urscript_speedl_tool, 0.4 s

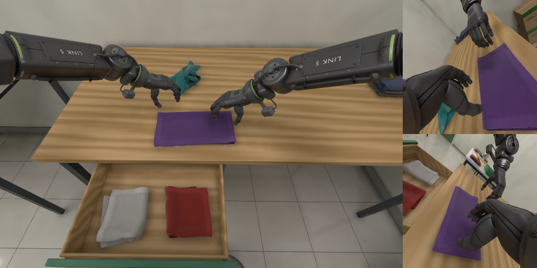R 77 433 392, -7 100 1, -96 -7 26, 50, tips 13 8 104, 18 70 105, 3 71 105, -10 71 102, -23 73 92. L -111 426 467, 11 99 6, -92 13 -38, 50, tips 13 -8 104, 18 -71 106, 4 -71 105, -10 -71 102, -23 -73 92. Base. Head 0 52. Camera 1323, 0 79 61, 100 0 0

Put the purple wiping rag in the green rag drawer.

speedl(in_tool([0.052, 0.102, 0.037, 0.08, 0.00, -0.21]), a=5) # right
rq_move(96) # right
set_thumb([0.000, 0.000, 0.000]) # right
set_index([0.000, 0.000, 0.000]) # right
set_middle([0.000, 0.000, 0.000]) # right
set_ring([0.000, 0.000, 0.000]) # right
set_little([0.000, 0.000, 0.000]) # right
speedl(in_tool([0.022, -0.108, 0.037, -0.15, 0.05, 0.37]), a=5) # left
rq_move(97) # left
set_thumb([0.000, 0.000, 0.000]) # left
set_index([0.000, 0.000, 0.000]) # left
set_middle([0.000, 0.000, 0.000]) # left
set_ring([0.000, 0.000, 0.000]) # left
set_little([0.000, 0.000, 0.000]) # left
set_base([0.000, 0.000, 0.000])
set_head([0.00, 0.00])
